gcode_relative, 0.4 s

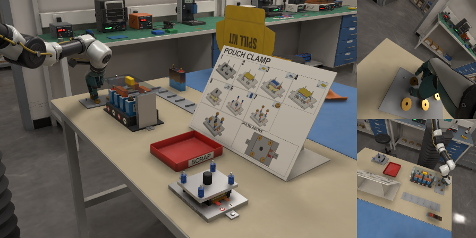R 618 -42 21, 0 0 -100, 51 86 0, 24, tips 15 19 124, 15 74 126, 6 44 74, -10 40 66, -22 39 59. Base. Camera -400 -1070 514, 79 47 -40, 51 -86 -1

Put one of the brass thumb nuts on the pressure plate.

G91 G1 X-0.1 Y-0.3 Z-0.7 A0.0 B0.0 C0.0 S13.4
M100 (thumb) 0.0 8.0 0.4
M100 (index) 0.0 -10.0 0.5
